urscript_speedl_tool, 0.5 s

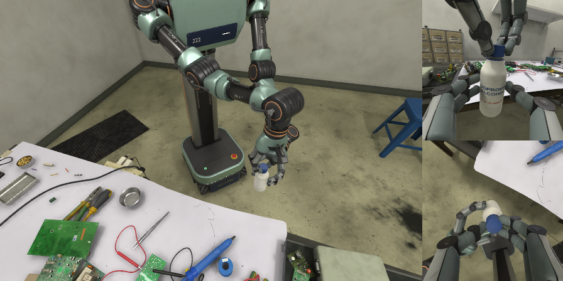R 140 513 366, -5 100 -1, -98 -5 -21, 16, tips 0 -17 144, 12 18 146, -12 15 145. L 144 580 370, -58 0 -82, -82 0 58, 40, tips 0 28 145, 12 -28 147, -12 -29 147. Camera 688, -4 72 69, 100 6 0

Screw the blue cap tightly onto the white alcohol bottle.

speedl(in_tool([0.013, 0.021, 0.001, 0.00, 0.00, -0.03]), a=5) # right
rq_move(252) # right
set_thumb([0.000, -0.013, 0.009]) # right
set_index([0.000, 0.011, 0.005]) # right
set_middle([0.000, 0.012, 0.006]) # right
speedl(in_tool([0.000, 0.000, 0.000, 0.00, 0.00, 0.00]), a=5) # left
rq_move(82) # left
set_thumb([0.000, 0.055, 0.001]) # left
set_index([0.000, -0.045, 0.001]) # left
set_middle([0.000, -0.044, 0.001]) # left
